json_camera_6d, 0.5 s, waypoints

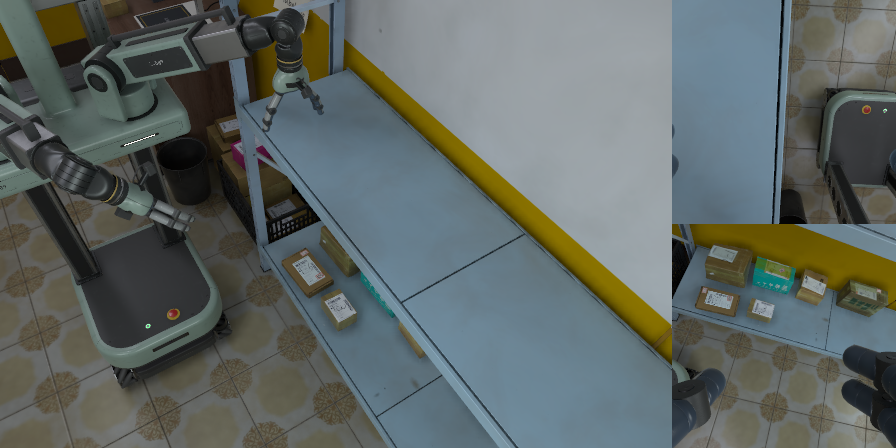R -360 -19 1181, 53 30 79, 71 35 -61, 72, tips 0 -45 146, 12 44 146, -12 44 146. L -109 -270 1322, -2 64 77, -85 40 -35, 126, tips 0 75 145, 12 -74 147, -12 -74 147. Camera 1807, 2 -64 -77
{"right": {"position": [-0.360, -0.019, 1.181], "rotation": [0.462, -0.887, 0.021, 0.708, 0.354, -0.611], "gripper": 0.072, "thumb": [0.000, -0.045, 0.146], "index": [0.012, 0.044, 0.146], "middle": [-0.012, 0.044, 0.146]}, "left": {"position": [-0.109, -0.270, 1.322], "rotation": [0.528, 0.660, -0.535, -0.849, 0.397, -0.348], "gripper": 0.126, "thumb": [0.000, 0.075, 0.145], "index": [0.012, -0.074, 0.147], "middle": [-0.012, -0.074, 0.147]}}

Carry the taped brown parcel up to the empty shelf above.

{"right": {"position": [-0.309, 0.034, 1.152], "rotation": [0.609, -0.629, -0.483, 0.187, 0.706, -0.683], "gripper": 0.072, "thumb": [0.000, -0.045, 0.146], "index": [0.012, 0.044, 0.147], "middle": [-0.012, 0.044, 0.147]}, "left": {"position": [-0.182, -0.178, 1.270], "rotation": [0.528, 0.658, -0.537, -0.849, 0.395, -0.350], "gripper": 0.126, "thumb": [0.000, 0.075, 0.145], "index": [0.012, -0.074, 0.147], "middle": [-0.012, -0.074, 0.147]}}
